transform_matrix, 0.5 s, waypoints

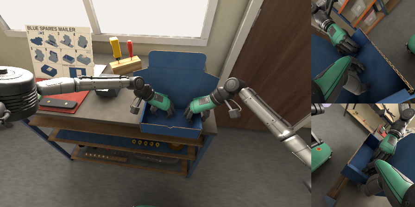R 509 -109 792, 0 -4 -100, -1 100 -4, 22, tips 15 29 123, 21 66 125, 5 67 125, -12 67 122, -28 66 109. L 533 47 779, 14 0 -99, -1 100 0, 42, tips 15 -18 125, 21 -75 125, 4 -75 125, -13 -76 122, -27 -78 109. Base. Head 8 41. Camera 129 11 1305, 67 10 -74, 14 -99 -2
right matrix: -1.000 -0.013 0.001 0.509 -0.013 0.999 -0.040 -0.109 0.000 -0.040 -0.999 0.792; gripper: 0.022; thumb: 0.015 0.029 0.123; index: 0.021 0.066 0.125; middle: 0.005 0.067 0.125; ring: -0.012 0.067 0.122; little: -0.028 0.066 0.109
left matrix: -0.990 -0.005 0.142 0.533 -0.005 1.000 0.002 0.047 -0.142 0.001 -0.990 0.779; gripper: 0.042; thumb: 0.015 -0.018 0.125; index: 0.021 -0.075 0.125; middle: 0.004 -0.075 0.125; ring: -0.013 -0.076 0.122; little: -0.027 -0.078 0.109
base: 0.000 0.000 0.000
head: 0.139 0.720

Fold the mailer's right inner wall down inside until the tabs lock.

right matrix: -1.000 -0.014 -0.001 0.510 -0.014 0.999 -0.039 -0.112 0.002 -0.039 -0.999 0.794; gripper: 0.006; thumb: 0.017 0.048 0.117; index: 0.020 0.055 0.122; middle: 0.004 0.062 0.123; ring: -0.012 0.064 0.121; little: -0.028 0.064 0.109
left matrix: -0.991 -0.003 0.136 0.531 0.002 0.999 0.033 0.051 -0.136 0.033 -0.990 0.765; gripper: 0.043; thumb: 0.015 -0.019 0.125; index: 0.022 -0.078 0.127
head: 0.139 0.718
